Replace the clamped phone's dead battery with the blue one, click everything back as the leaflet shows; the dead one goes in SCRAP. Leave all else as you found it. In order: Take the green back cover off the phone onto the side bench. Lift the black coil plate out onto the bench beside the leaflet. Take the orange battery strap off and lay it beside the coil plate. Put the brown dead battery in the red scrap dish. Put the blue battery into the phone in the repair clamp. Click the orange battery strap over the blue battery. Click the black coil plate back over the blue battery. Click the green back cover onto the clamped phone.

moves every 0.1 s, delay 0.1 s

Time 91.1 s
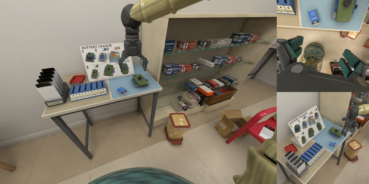C539 R494559375500600501599500513112e590471308

hold
B503500505
B511500518
R498501501 B522501535
R497502503 B531501550
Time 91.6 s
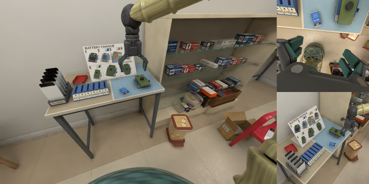C539 R494559375499600501599500513112e589471309

B537502559
B540502566
R498500499 B540502565
R498500500 B537502560
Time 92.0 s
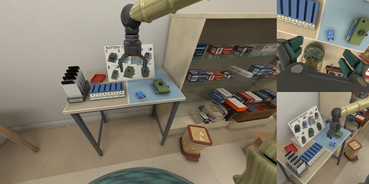C539 R493559375500600500599500513112e589471308

B531502550
B522501534
R502499498 B511500515
R504498497
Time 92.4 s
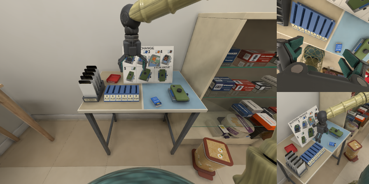C539 R494559375500600500599500513112e589471308

hold
hold
hold
hold
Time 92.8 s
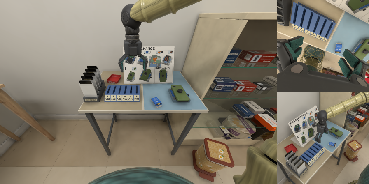C539 R494559375500600500599500513112e590471308

hold
hold
hold
R501500500
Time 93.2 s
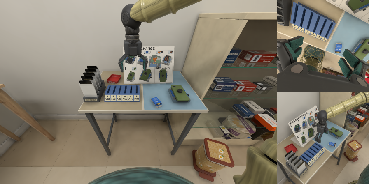C539 R494559375500600501599500513112e590471308

R505500502
R515502506500501500500e505498495
R528504510501502499500e509497490
R540504512501502499500e514497486
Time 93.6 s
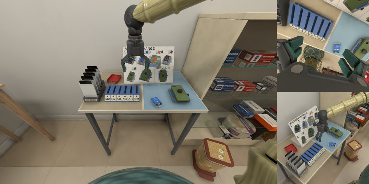C539 R500560377501600501599499511112e592470306

R551506514500502499500e518496482
R560507515500502499500e520496479
R567508514501503499500e522496477
R572509510501504499500e524497475
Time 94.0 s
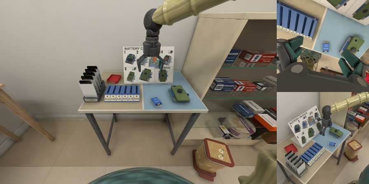C539 R525563384501600501600499508112e602469297

R574510506500503499500e523497474
R571511502500503499500e522499475
R566511499500503500500e520499476
R559510496499502500500e517500478
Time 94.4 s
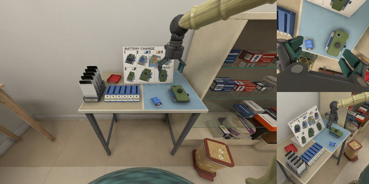C539 R556568385500600501600500503112e612469287

R549509494499502500500e514501482
R536508495e510500486
R523506496500501499500e505499491
R511503498e501499496
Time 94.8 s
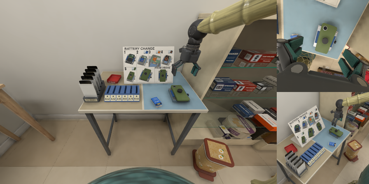C539 R572571383499600500600501501112e618470281

hold
R500499500
hold
hold
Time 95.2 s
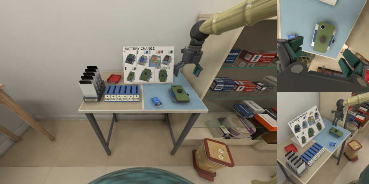C539 R573572383500600500600500501112e618470280

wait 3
R499499500
hold
hold
R499500500
R499501500500500500482
R500505500
R500512500
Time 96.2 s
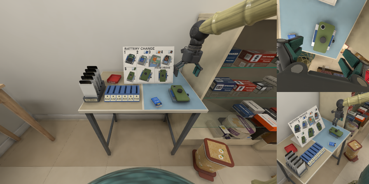C539 R573572383500600500600500501107e618470281

R500523500
R500532500
R500538500e502507516
R500541500501500500500e502509518
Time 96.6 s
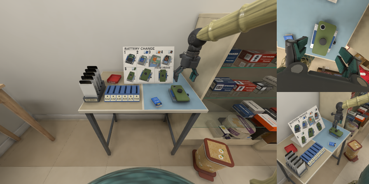C539 R573583383500600500600500501094e617472286

R500538499e500508516
R500531499e499506514
R500523499e499505512
R500520499e499504510
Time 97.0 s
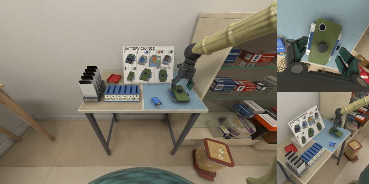C539 R573598383500600500600500501094e617475293

R500515500
R499510500
R499505500
hold
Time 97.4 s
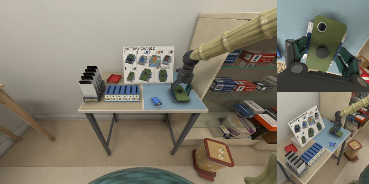C539 R573604383500600500600500501094e616476296

hold
hold
R499499499500500500472
hold
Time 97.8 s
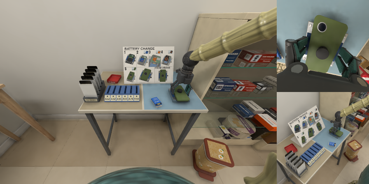C539 R573604383500600501600500501093e616476296

R500500500
hold
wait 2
R500497500
R500490500
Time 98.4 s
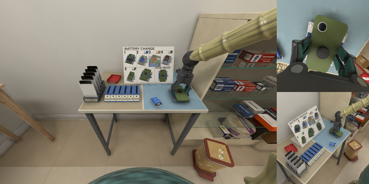C539 R573604383500600501600500501079e616476295

R495484502500504500500
R485486506500511500500
R473492512500519499500e467489512
R463497517500527499500
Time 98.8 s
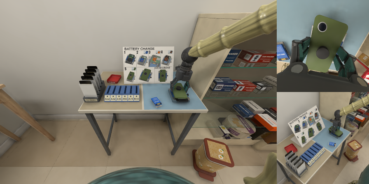C539 R567599386500600501599500485079e609472296

R458499519500531500500
R455498520500532501500
R455500519501530501500e446494519
R455503519501525500500e450499519
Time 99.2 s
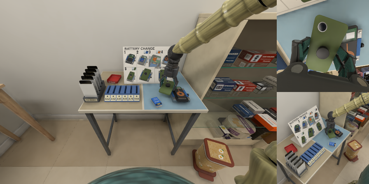C539 R549599394500600500582500442079e584468306

R459509518501517500500
R466517515500508501500
R477522510500502501500
R488523506
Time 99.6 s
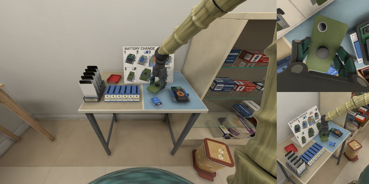C539 R534605400501600500571499430079e569471315

R495519502
R499513499
R500507499
R500503500
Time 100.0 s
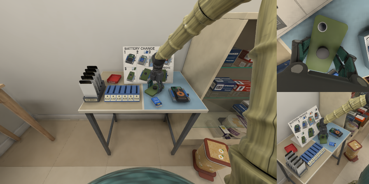C539 R533612401500600500571500430079e567473318

hold
R500501500
hold
R500501500500500500510
hold
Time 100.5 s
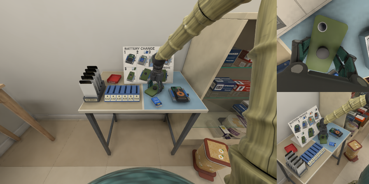C539 R533612401500600500571500430084e568473319

R500501500
hold
R500496500
R500490500
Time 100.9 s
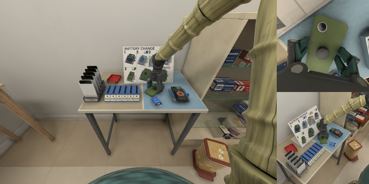C539 R533612401500600500571500430090e568473318

R501483499500498500500
R503478498500494500500e512493489
R509477495500490500500e521493487
R518479490500486500500e529493483
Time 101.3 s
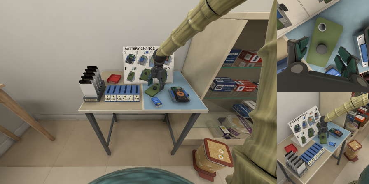C539 R535603400500600501577500436090e573470314

R527483486500484500500e536494480
R533489482500483500500e539497480
R537495481499483499500e541499481
R538498481499483499500
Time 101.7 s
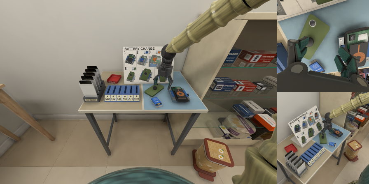C539 R548598393500600501590500457090e589469305

R537500481500484500500
R537500480500484500500
R535500481500483499500
R532501483499483499500e537509482
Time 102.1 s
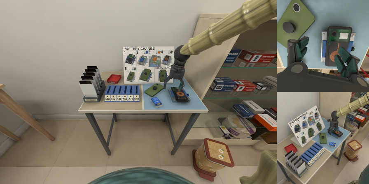C539 R564598385500600501598501481090e606470296

R526504486499485499500
R519507491500488500500
R511509494500491500500
R504510497
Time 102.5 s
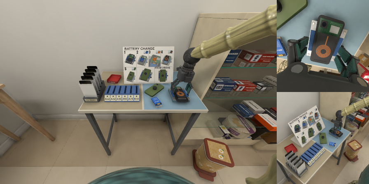C539 R573601380499600501600501500090e618474291

R500509500
hold
hold
hold
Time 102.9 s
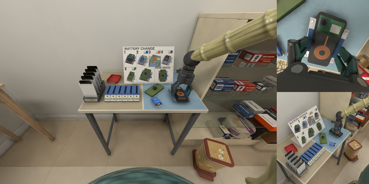C539 R573603380500600501600500501090e617475293

hold
R500500500500500499460
R500500500500500499460
R499499499500500500461
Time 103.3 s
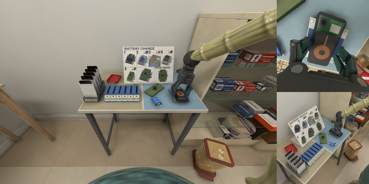C539 R573603380500600501600500501062e616474293

hold
hold
hold
R500497500
R499490500
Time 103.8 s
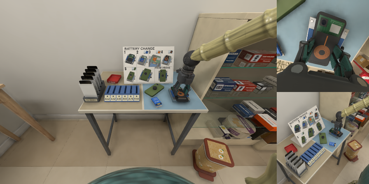C539 R573603380500600501600500501058e616474293

R500486505500504500500
R501488515500512500500e492498505
R501493527499520500500e484499516
R502497538500528500500e473499525
